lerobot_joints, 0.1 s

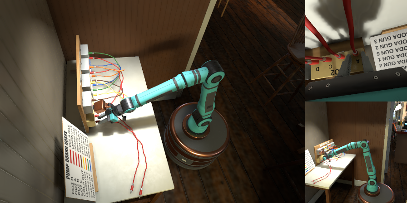R joints 1 9 106 -17 11 19, 899 -26 92, 81 -7 -59, 8 100 0, 27. Camera 907 649 1229, -28 -52 -81, -94 31 12
{"j1.pos": 1.0, "j2.pos": 9.1, "j3.pos": 106.1, "j4.pos": -16.9, "j5.pos": 10.9, "j6.pos": 18.9, "grip.pos": 25}

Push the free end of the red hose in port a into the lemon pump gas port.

{"j1.pos": 1.4, "j2.pos": 5.5, "j3.pos": 107.2, "j4.pos": -2.7, "j5.pos": 14.4, "j6.pos": 3.3, "grip.pos": 25}
